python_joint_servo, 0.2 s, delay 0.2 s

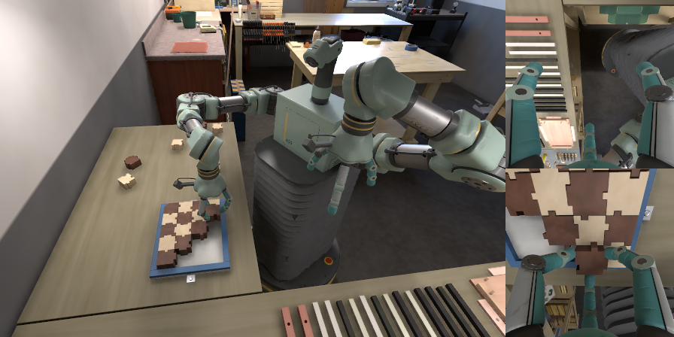R joints 99 9 -88 85 -120 114 10, 501 26 63, 2 2 -100, -87 -49 -2, 47, tips 0 -32 147, 28 16 147, -26 15 146. L joints 151 57 -107 109 -105 145 -92, 317 312 291, 0 0 -100, 0 -100 0, 142, tips 0 82 147, 71 -41 147, -71 -41 147. Torso joints 249. Base. Camera 754 530 703, -49 -59 -64, -79 62 3
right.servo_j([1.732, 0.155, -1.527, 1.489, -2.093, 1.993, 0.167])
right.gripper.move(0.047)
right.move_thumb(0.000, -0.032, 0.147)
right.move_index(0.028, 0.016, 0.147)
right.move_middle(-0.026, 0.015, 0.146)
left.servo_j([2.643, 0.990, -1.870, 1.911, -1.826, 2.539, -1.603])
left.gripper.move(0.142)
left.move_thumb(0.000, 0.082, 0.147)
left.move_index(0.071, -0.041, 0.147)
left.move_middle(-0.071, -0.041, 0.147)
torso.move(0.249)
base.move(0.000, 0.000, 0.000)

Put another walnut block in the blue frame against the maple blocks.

right.servo_j([1.699, 0.160, -1.537, 1.502, -2.110, 1.967, 0.184])
right.gripper.move(0.032)
right.move_thumb(0.001, -0.019, 0.142)
right.move_index(0.014, 0.005, 0.141)
right.move_middle(-0.015, 0.007, 0.142)
left.servo_j([2.642, 0.988, -1.871, 1.909, -1.827, 2.538, -1.604])
